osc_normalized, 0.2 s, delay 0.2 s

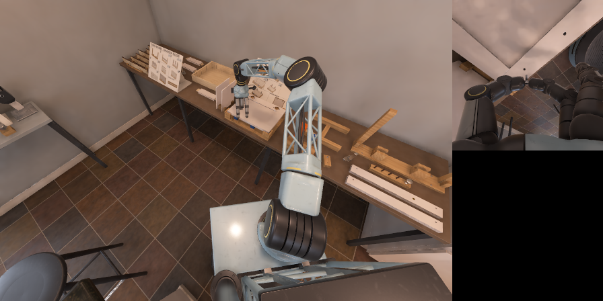R 900 -25 139, -6 -1 -100, -100 0 6, 5, tips 0 -17 158, 30 100 174, 0 11 159, -30 99 174. Base. Head -8 56. Camera 11 194 922, 56 -7 -83, -13 -99 0

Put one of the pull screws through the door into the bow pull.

[0.005, 0.004, -0.041, 0.001, 0.010, -0.017, 1.00, 0.000, 0.000, 0.000, 0.000, 0.000, 0.000, 0.000, 0.000, 0.000, 0.000, 0.000, 0.000, 0.000, 0.000, 0.000, 0.000, 0.000]
